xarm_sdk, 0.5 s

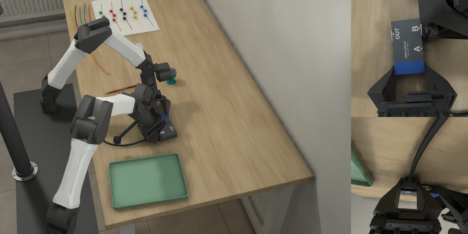R 426 75 814, 56 6 -83, -14 99 -2, 38. L 476 164 814, 6 -49 -87, -99 -13 0, 65. Camera 203 -1055 2068, 19 68 -70, 96 -27 0
right.set_servo_cartesian([426.0, 75.1, 814.4, -178.9, 34.1, -171.4])
right.set_gripper_position(432)
left.set_servo_cartesian([476.1, 163.7, 814.0, -180.0, -29.7, -82.7])
left.set_gripper_position(733)

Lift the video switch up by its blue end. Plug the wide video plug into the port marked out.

right.set_servo_cartesian([432.4, 89.8, 851.0, -177.0, 37.4, -169.8])
right.set_gripper_position(319)
left.set_servo_cartesian([481.7, 178.8, 852.7, -175.5, -30.8, -84.5])
left.set_gripper_position(619)
